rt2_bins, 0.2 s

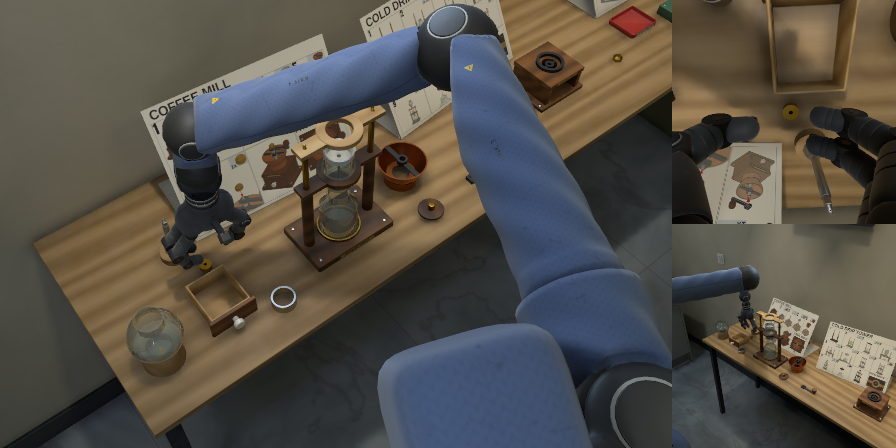R 851 -158 867, 8 1 -100, 11 99 2, 46, tips 0 -35 159, 15 33 160, -15 33 160. Base. Camera 51 143 2059, 47 -36 -81, -61 -79 0

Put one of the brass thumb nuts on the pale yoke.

0 132 135 110 127 139 116 178 128 128 128 128 128 128 128 128 128 128 128 128
